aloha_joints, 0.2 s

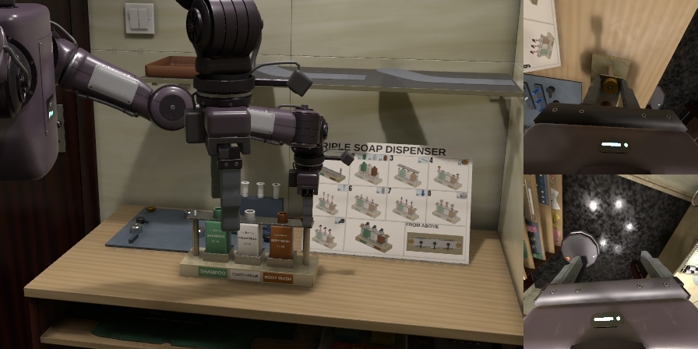R joints 1 135 -6 105 -71 42 109, 390 -470 446, 0 0 -100, 0 -100 0, 110. L joints 62 -3 13 22 62 -76 100, 659 284 151, 0 0 -100, -25 -97 0, 36. Torso joints 837. Base. Camera 306 -1300 721, 15 95 -28, 99 -15 1
[1.076, -0.051, 0.225, 0.391, 1.088, -1.324, 1.748, 0.33, 0.009, 2.351, -0.100, 1.826, -1.246, 0.728, 1.905, 1.00, 0.837, 0.000, 0.000, 0.000]

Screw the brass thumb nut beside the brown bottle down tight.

[1.125, -0.057, 0.309, 0.326, 1.139, -1.241, 2.111, 0.33, 0.010, 2.351, -0.100, 1.827, -1.246, 0.728, 1.905, 1.00, 0.837, 0.000, 0.000, 0.000]
